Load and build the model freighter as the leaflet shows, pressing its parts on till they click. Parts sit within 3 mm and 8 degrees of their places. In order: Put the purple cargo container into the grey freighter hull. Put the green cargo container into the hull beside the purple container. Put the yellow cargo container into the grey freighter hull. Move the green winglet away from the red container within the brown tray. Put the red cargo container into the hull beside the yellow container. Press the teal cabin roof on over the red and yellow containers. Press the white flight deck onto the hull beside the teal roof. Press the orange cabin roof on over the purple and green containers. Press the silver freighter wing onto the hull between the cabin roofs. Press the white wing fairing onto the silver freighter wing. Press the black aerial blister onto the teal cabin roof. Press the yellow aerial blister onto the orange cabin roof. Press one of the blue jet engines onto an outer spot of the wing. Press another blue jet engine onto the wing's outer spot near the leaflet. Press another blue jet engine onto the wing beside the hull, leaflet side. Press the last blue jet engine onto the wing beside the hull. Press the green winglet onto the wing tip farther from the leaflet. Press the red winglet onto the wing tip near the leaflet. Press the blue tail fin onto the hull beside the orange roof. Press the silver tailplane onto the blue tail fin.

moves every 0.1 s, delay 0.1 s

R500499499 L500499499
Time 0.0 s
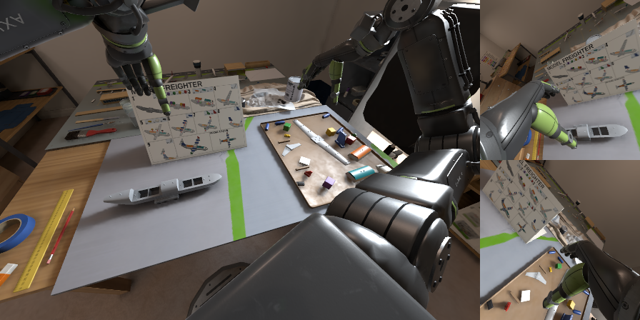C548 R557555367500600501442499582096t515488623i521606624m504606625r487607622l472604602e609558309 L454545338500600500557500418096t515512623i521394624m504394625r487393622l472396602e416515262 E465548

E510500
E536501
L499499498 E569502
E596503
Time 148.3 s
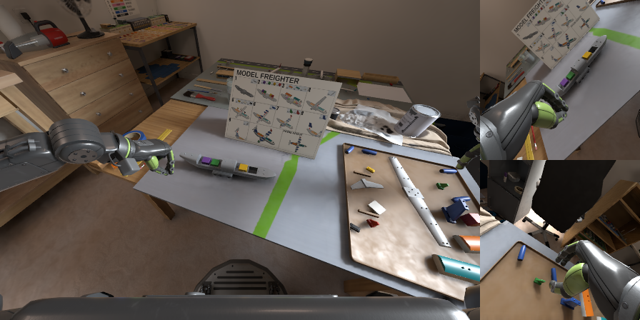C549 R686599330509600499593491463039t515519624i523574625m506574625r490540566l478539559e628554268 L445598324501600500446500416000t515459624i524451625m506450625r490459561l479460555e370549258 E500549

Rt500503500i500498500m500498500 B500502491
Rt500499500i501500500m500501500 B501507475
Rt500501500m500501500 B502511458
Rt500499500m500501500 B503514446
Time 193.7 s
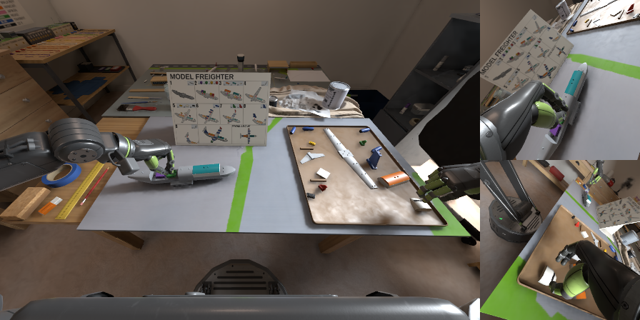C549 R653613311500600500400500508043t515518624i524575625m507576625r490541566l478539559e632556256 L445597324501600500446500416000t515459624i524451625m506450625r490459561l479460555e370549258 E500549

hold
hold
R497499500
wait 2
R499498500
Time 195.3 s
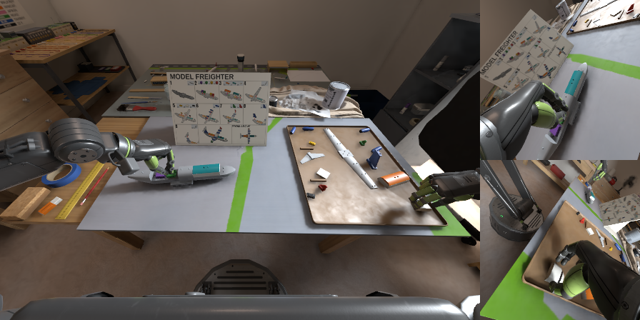C549 R653622310500600500400500508043t515518624i524575625m507576625r490541566l478539559e632559257 L445597324501600500446500416000t515459624i524451625m506450625r490459561l479460555e370549258 E500549

R490499501
R490499500
R493499500
R497498500t500498500i500503500m500503500
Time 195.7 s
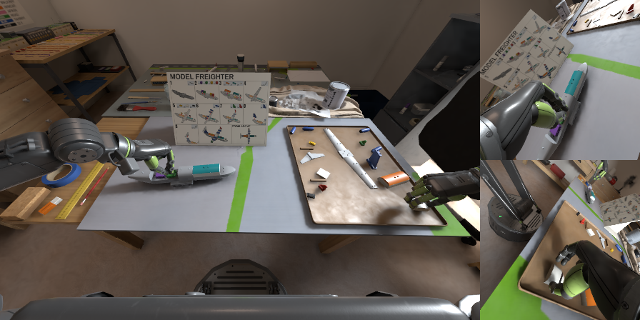C549 R649622310500600500400500508044t515517624i524575625m507576625r490541566l478539559e632558254 L445597324501600500446500416000t515459624i524451625m506450625r490459561l479460555e370549258 E500549

R499493500t500497500
R500488500t500495500i500505500m500505500
R501484500
R501482500t500498500
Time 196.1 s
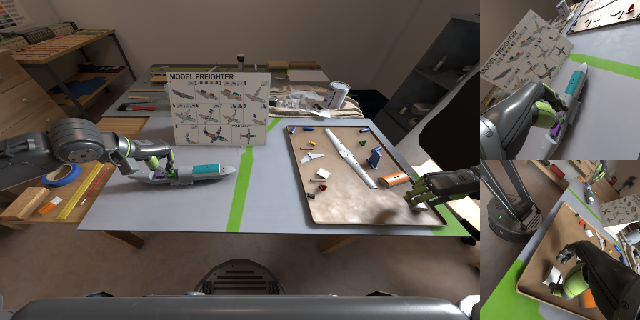C549 R648620310500600500400500508050t515514624i524579625m507579625r490541566l478539559e633557253 L445597324501600500446500416000t515459624i524451625m506450625r490459561l479460555e370549258 E500549

R501483501
R500486501
R500492501
hold
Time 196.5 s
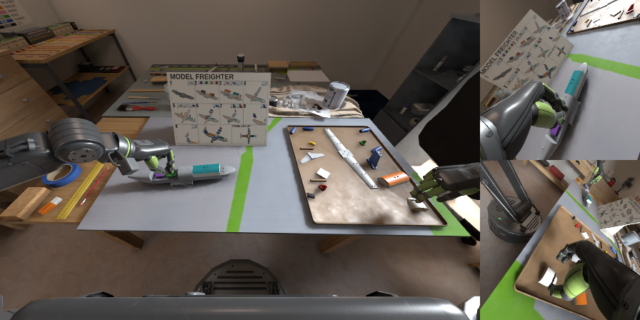C549 R649613311500600500400500508054t515512624i524581625m507581625r490541566l478539559e633556253 L445597324501600500446500416000t515459624i524451625m506450625r490459561l479460555e370549258 E500549

R499498500
hold
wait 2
R500508500500503500500
R501518500500505500500
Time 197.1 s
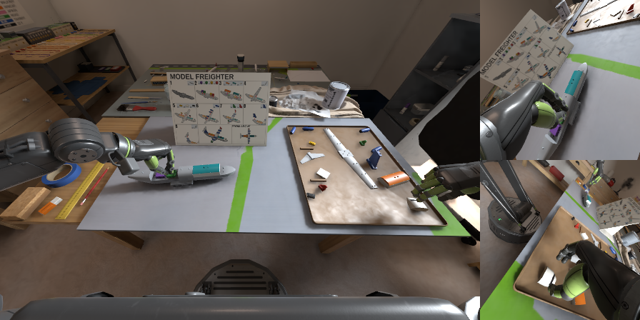C549 R649612311500600500400500508054t515512624i524581625m507581625r490541566l478539559e633556253 L445597324501600500446500416000t515459624i524451625m506450625r490459561l479460555e370549258 E500549

R501520499500504500500
R500518499
R499516499500501500500
R499513500
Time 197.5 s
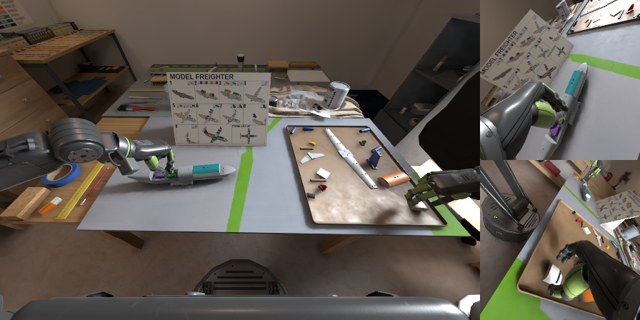C549 R650621311500600500401500513054t515512624i524581625m507581625r490541566l478539559e633558254 L445597324501600500446500416000t515459624i524451625m506450625r490459561l479460555e370549258 E500549

R500506500
R499501500
hold
hold
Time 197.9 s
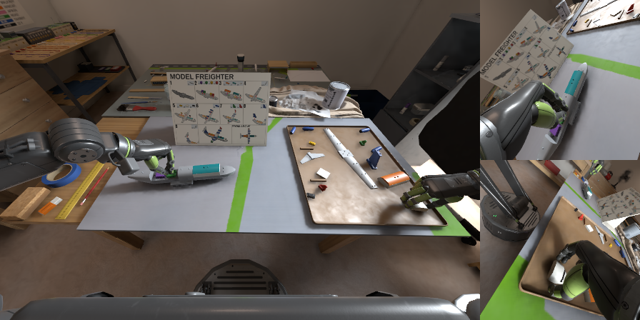C549 R650625311500600500401500514054t515512624i524581625m507581625r490541566l478539559e632559254 L445597324501600500446500416000t515459624i524451625m506450625r490459561l479460555e370549258 E500549

hold
Rt500506500i500495500m500495500
hold
Rt500505500i500495500m500495500
Rt500504500i500495500m500495500
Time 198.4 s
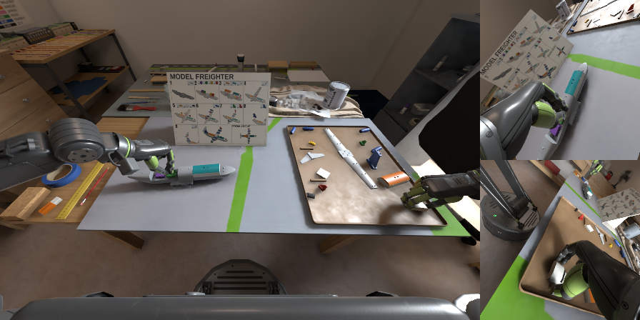C549 R650625311500600500401500514046t515516624i524577625m507578625r490541566l478539559e632559254 L445597324501600500446500416000t515459624i524451625m506450625r490459561l479460555e370549258 E500549

Rt500504500i500495500m500495500
Rt500499500i500501500m500495500
Rt500501500i500499500m499500500
Rt501509499i500495499m500498499r500500499l500500499
Rt501517497i499491499m500494498r500500497l501500497
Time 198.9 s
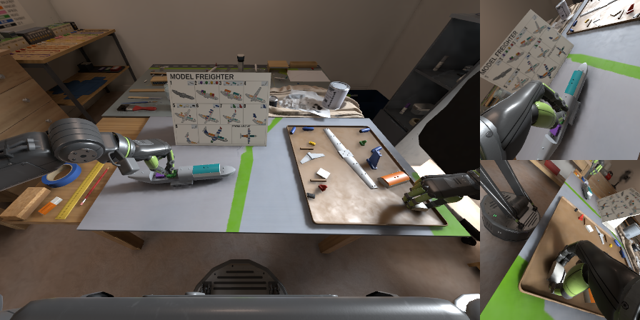C549 R650625311500600500401500514041t515517624i524574625m506573625r490541566l478539559e632559254 L445597324501600500446500416000t515459624i524451625m506450625r490459561l479460555e370549258 E500549

Rt502521495i499490498m500491497
R500497500i499490498r500500497l501501497
R499494500t502520496i499488498m499490498r500500497
R499489500l500500498
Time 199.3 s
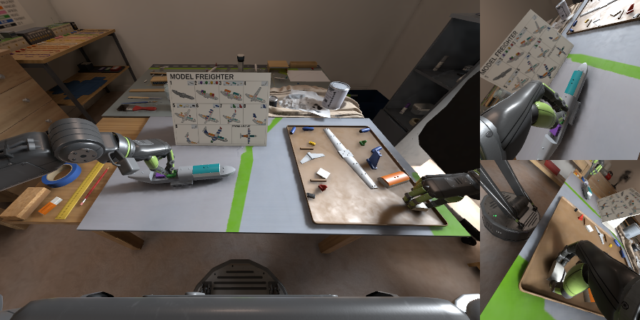C549 R650624311500600500401500514038t515520624i524574625m506572625r490541563l479540556e632559254 L445597324501600500446500416000t515459624i524451625m506450625r490459561l479460555e370549258 E500549

R499485500r500500497l500500498
R499480500m500491497l500500498
R499475499t502521495r499500497l500501498
R499474499
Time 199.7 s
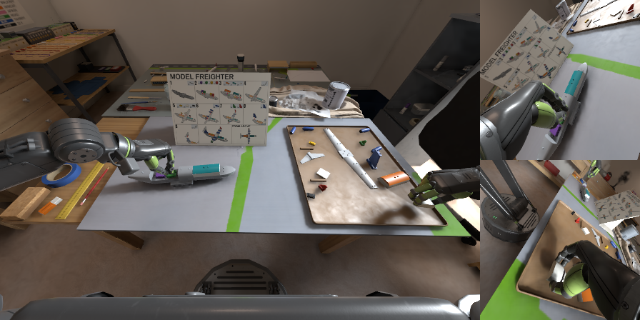C549 R650617311500600500401500514037t515519624i524573626m506571625r491540559l479540553e633558253 L445597324501600500446500416000t515459624i524451625m506450625r490459561l479460555e370549258 E500549

R499478500r500501498l500501498
R500486500
R499494500
R499498500r500501499
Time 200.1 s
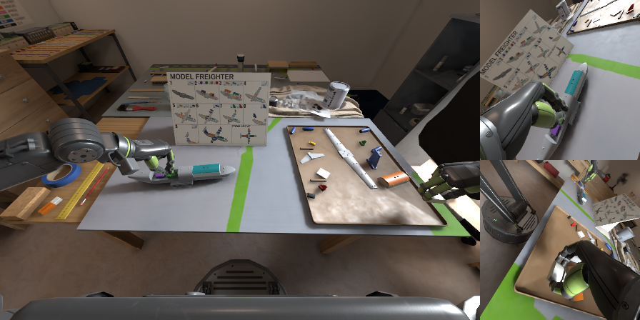C549 R650610311500600500401500514037t515520624i524573626m506571625r490541557l479541551e633555252 L445597324501600500446500416000t515459624i524451625m506450625r490459561l479460555e370549258 E500549

hold
hold
Rr499501499
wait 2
R499488500
R496478501
R484475506501504500500
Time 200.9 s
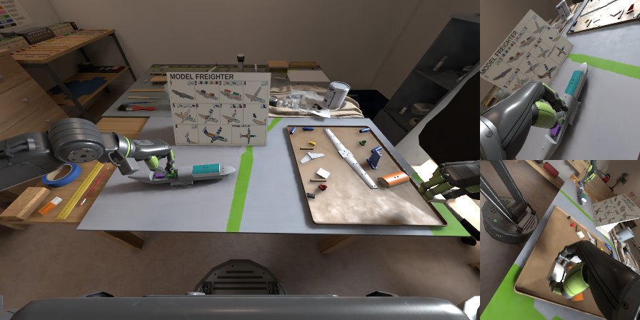C549 R650608311500600500401500514037t515520624i524573626m506571625r490543556l478541551e633555251 L445597324500600500446500416000t515459624i524451625m506450625r490459561l479460555e370549258 E500549

R468478512500508500500
R454486517500511500500
R444494522500513500500
R440499523500514500500
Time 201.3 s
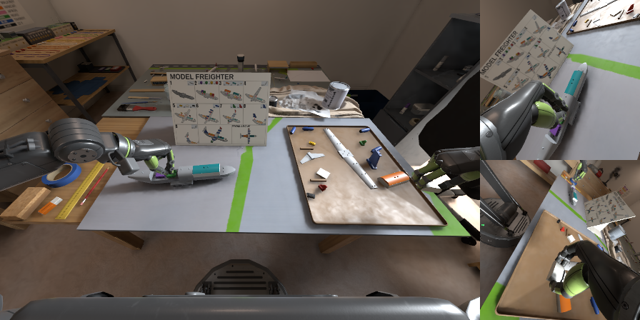C549 R637599316500600500403500524037t515520624i524573626m506571625r490543556l478541551e634552246 L445597324501600500446500416000t515459624i524451625m506450625r490459561l479460555e370549258 E500549

R439499523501514501500
R439499523501514501500
R439499523501515501500
R439500522501515501500
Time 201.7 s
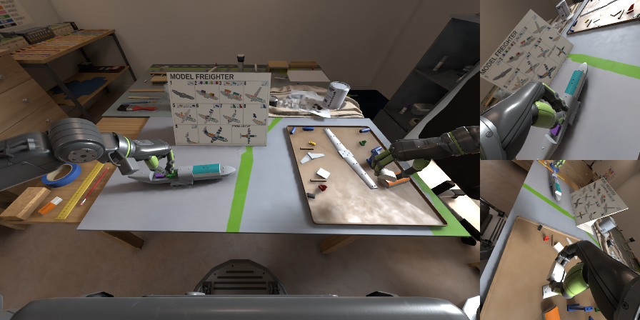C549 R611599326500600500410500544037t515520624i524573626m506571625r490543556l478541551e635552244 L445597324501600500446500416000t515459624i524451625m506450625r490459561l479460555e370549258 E500549

R439500520501514501500e498503519
R438499518501514500500e496504525
R437499517501515500500e494504529
R437499515500515501500
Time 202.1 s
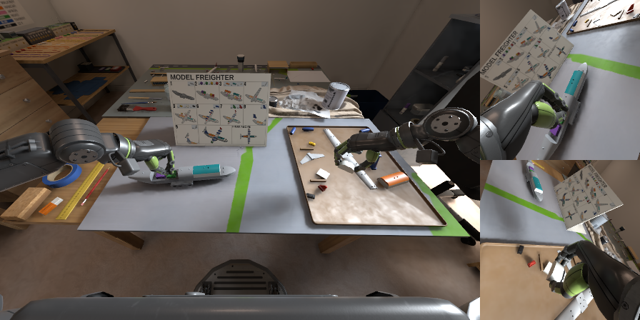C549 R584600334500600500422500562037t515520624i524573626m506571625r490543556l478541551e633554252 L445598324501600500446500416000t515459624i524451625m506450625r490459561l479460555e370549258 E500549

R437498513500515501500
R437500511501515500500
R437499510501515500500
R437499508500515501500e470505551
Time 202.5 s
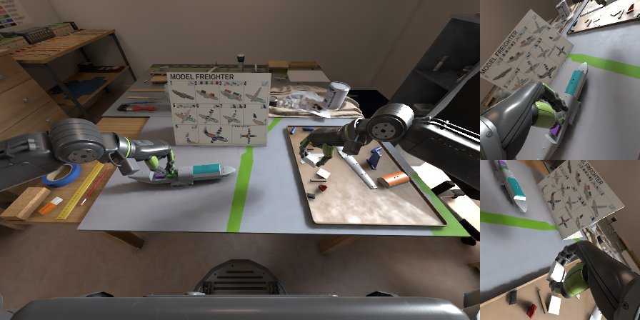C549 R557600340500600501437499578037t515520624i524573626m506571625r490543556l478541551e627557270 L445598324501600500446500416000t515459624i524451625m506450625r490459561l479460555e370549258 E500549

R437499505500515501500e463503552
R436498503501515500500
R436498502501515500500
R437499501501515501500
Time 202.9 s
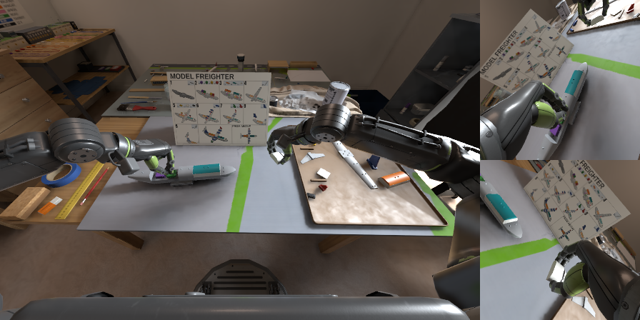C549 R529599343499600501456499590037t515520624i524573626m506571625r490543556l478541551e611559292 L445598324501600500446500416000t515459624i524451625m506450625r490459561l479460555e370549257 E500549

R437499501500514501500e435500540
R437499500500514500500
R440500500501514500500
R452509499501511501500
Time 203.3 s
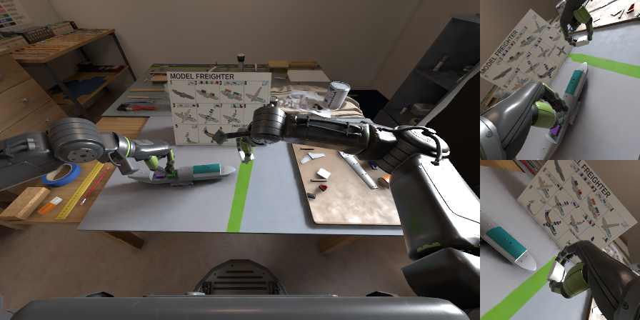C549 R501599343499600501477499597037t515520624i524573626m506571625r490543556l478541551e583560310 L445598324501600500446500416000t515459624i524451625m506450625r490459561l479460555e370549257 E500549

R467517499500507501500
R485520499500504500500
R497519499e496509499
R501511499e502504499
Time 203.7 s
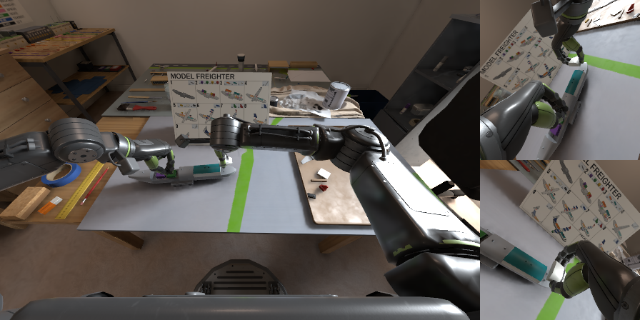C549 R485606343499600501489499599037t515520624i524573626m506571625r490543556l478541551e566564314 L445598324501600500446500416000t515459624i524451625m506450625r490459561l479460555e371549258 E500549

Re501500500
hold
hold
hold
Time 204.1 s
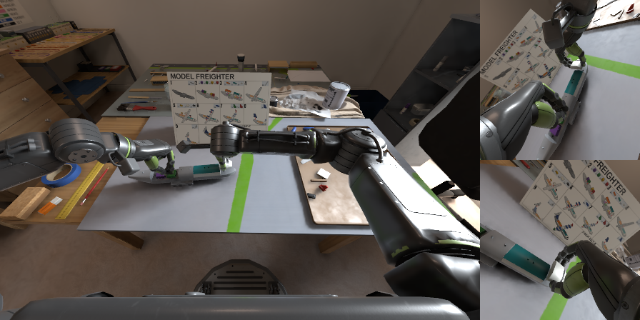C549 R485609343499600502489498599037t515520624i524573626m506571625r490543556l478541551e566565314 L445598324501600500446500416000t515459624i524451625m506450625r490459561l479460555e370549257 E500549

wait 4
R502499499
hold
R502499499
hold
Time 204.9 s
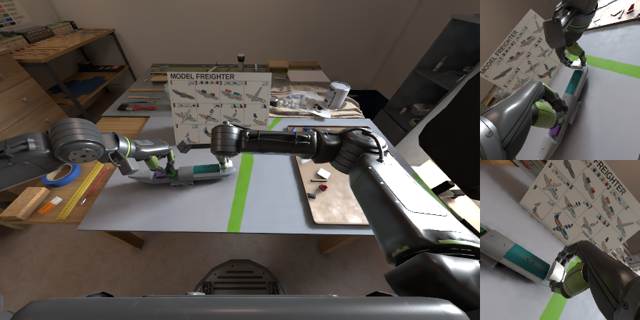C549 R485609343499600502489498599037t515520624i524573626m506571625r490543556l478541551e566565313 L445598324501600500446500416000t515459624i524451625m506450625r490459561l479460555e370549257 E500549

hold
R502500498501500501500
R502501497
R502501498
hold
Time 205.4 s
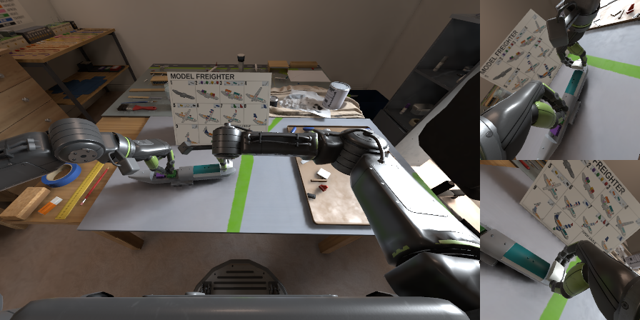C549 R486609343498600502489498599037t515520624i524573626m506571625r490543556l478541551e567566313 L445598324501600500446500416000t515459624i524451625m506450625r490459561l479460555e370549257 E500549

R501499499
hold
hold
R501504499
R502509499
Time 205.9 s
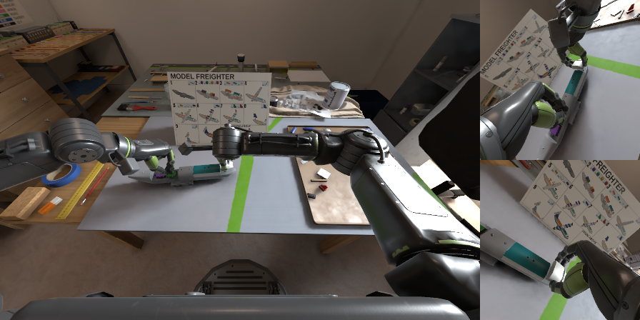C549 R486610343498600502489497599037t515520624i524573626m506571625r490543556l478541551e567566313 L445598324501600500446500416000t515459624i524451625m506450625r490459561l479460555e370549257 E500549

R502511499
R500508499
R499504499500500500500
R499502499
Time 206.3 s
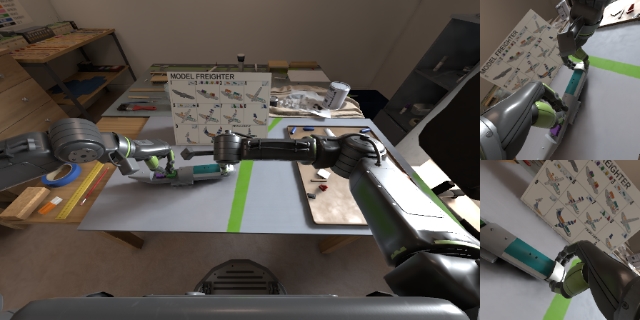C549 R486614343498600502489498599037t515520624i524573626m506571625r490543556l478541551e567568313 L445598324501600500446500416000t515459624i524451625m506450625r490459561l479460555e370549257 E500549

R500501499
R501501500
R501501500
R501501500
